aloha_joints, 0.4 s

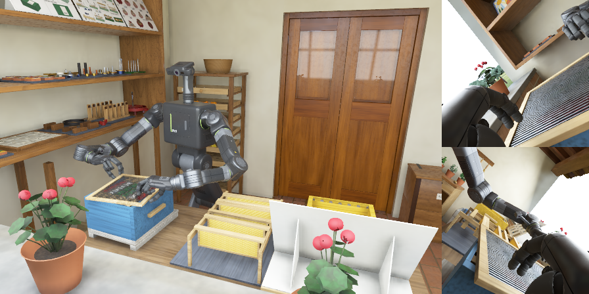R joints 51 20 -35 66 114 -86 -76, 486 -35 221, -14 60 -78, -18 76 62, 41, tips 15 19 124, 24 75 125, 6 75 125, -10 40 66, -22 39 59. L joints 38 46 -24 73 117 -58 -69, 570 276 222, 34 -52 -78, -43 66 -62, 42, tips 14 -18 124, 24 -75 125, 6 -76 125, -10 -40 66, -22 -39 59. Torso joints 384. Base. Camera 1368 1242 785, -78 -57 -27, -59 81 1
[0.668, 0.805, -0.411, 1.273, 2.044, -1.020, -1.200, 0.44, 0.014, -0.018, 0.124, 0.024, -0.075, 0.125, 0.006, -0.076, 0.125, -0.010, -0.040, 0.066, -0.022, -0.039, 0.059, 0.885, 0.351, -0.614, 1.146, 1.985, -1.497, -1.331, 0.43, 0.015, 0.019, 0.124, 0.024, 0.075, 0.125, 0.006, 0.075, 0.125, -0.010, 0.040, 0.066, -0.022, 0.039, 0.059, 0.384, 0.000, 0.000, 0.000]

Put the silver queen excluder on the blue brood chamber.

[0.693, 0.782, -0.414, 1.233, 2.050, -1.046, -1.221, 0.44, 0.015, -0.018, 0.124, 0.024, -0.076, 0.125, 0.006, -0.076, 0.125, -0.010, -0.040, 0.066, -0.022, -0.039, 0.059, 0.862, 0.352, -0.611, 1.193, 1.979, -1.462, -1.300, 0.44, 0.015, 0.019, 0.124, 0.024, 0.076, 0.125, 0.006, 0.076, 0.125, -0.010, 0.040, 0.065, -0.021, 0.039, 0.059, 0.384, 0.000, 0.000, 0.000]
